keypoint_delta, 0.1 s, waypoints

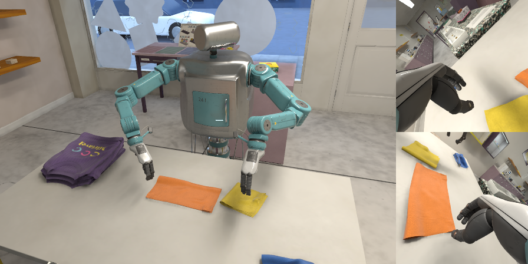R -240 726 971, 0 100 0, 49 0 -87, 26, tips 15 26 125, 21 68 126, 4 67 125. L 151 665 800, 0 100 -1, 33 0 94, 39, tips 15 -20 124, 21 -74 125, 4 -75 126. Base. Camera 1618, -2 48 88, 100 4 0

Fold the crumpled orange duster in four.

R507512506496501493511499503t500500500i500500500m500500500 L500500500498500496501501505t500499500i500500500m500500500 B500500500
